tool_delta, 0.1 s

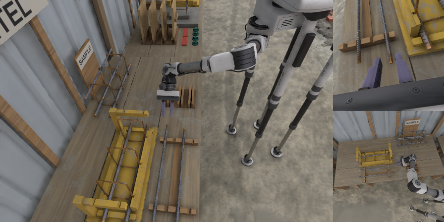R -52 804 683, -10 66 -75, -99 0 13, 27. Base. Camera 873, -5 75 66, 100 7 0

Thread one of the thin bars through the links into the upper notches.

R502500503500500500500 B500500500
